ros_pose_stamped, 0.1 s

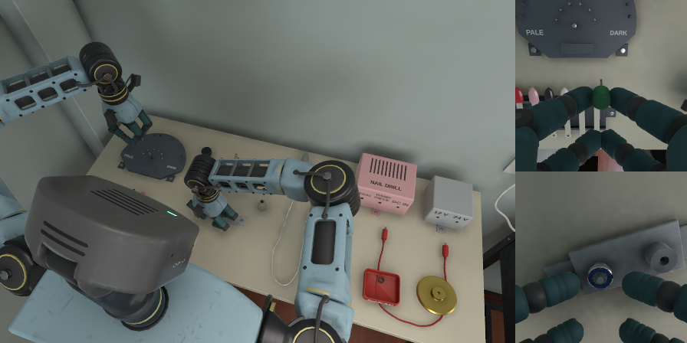R 370 75 10, 0 0 -100, -30 -96 0, 24, tips 19 -20 109, 19 20 109, -19 20 109, -19 -20 109. L 438 291 215, 0 0 -100, 0 -100 0, 8, tips 18 12 130, 19 -12 131, -19 -6 130, -19 6 130. Base. Camera -12 -194 901, 53 19 -83, 31 -95 -2
right_pose: {position: {x: 0.3699, y: 0.0747, z: 0.0100}, orientation: {x: 0.989, y: -0.149, z: -0.002, w: 0.001}}
right_gripper: {position: 0.0239}
right_thumb: {thumb_x: 0.0186, thumb_y: -0.0199, thumb_z: 0.1086}
right_index: {index_x: 0.0186, index_y: 0.0202, index_z: 0.1086}
right_middle: {middle_x: -0.0186, middle_y: 0.0197, middle_z: 0.1089}
right_ring: {ring_x: -0.0186, ring_y: -0.0197, ring_z: 0.1092}
left_pose: {position: {x: 0.4385, y: 0.2908, z: 0.2149}, orientation: {x: -1.000, y: -0.001, z: -0.002, w: 0.001}}
left_gripper: {position: 0.0077}
left_thumb: {thumb_x: 0.0182, thumb_y: 0.0118, thumb_z: 0.1301}
left_index: {index_x: 0.0186, index_y: -0.0121, index_z: 0.1307}
left_middle: {middle_x: -0.0186, middle_y: -0.0055, middle_z: 0.1299}
left_ring: {ring_x: -0.0186, ring_y: 0.0056, ring_z: 0.1299}
base: {forward: 0.0000, left: 0.0000, turn_left: 0.000}

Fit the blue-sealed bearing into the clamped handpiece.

right_pose: {position: {x: 0.3697, y: 0.0749, z: 0.0076}, orientation: {x: 0.989, y: -0.149, z: -0.002, w: 0.000}}
right_gripper: {position: 0.0237}
right_thumb: {thumb_x: 0.0186, thumb_y: -0.0198, thumb_z: 0.1087}
right_index: {index_x: 0.0186, index_y: 0.0200, index_z: 0.1085}
right_middle: {middle_x: -0.0186, middle_y: 0.0201, middle_z: 0.1088}
right_ring: {ring_x: -0.0186, ring_y: -0.0198, ring_z: 0.1092}
left_pose: {position: {x: 0.4386, y: 0.2907, z: 0.2149}, orientation: {x: -1.000, y: -0.001, z: -0.002, w: 0.002}}
left_gripper: {position: 0.0000}
left_thumb: {thumb_x: 0.0192, thumb_y: 0.0047, thumb_z: 0.1271}
left_index: {index_x: 0.0166, index_y: 0.0019, index_z: 0.1247}
left_middle: {middle_x: -0.0186, middle_y: 0.0061, middle_z: 0.1238}
left_ring: {ring_x: -0.0186, ring_y: -0.0060, ring_z: 0.1238}
base: {forward: -0.0001, left: -0.0002, turn_left: 0.000}
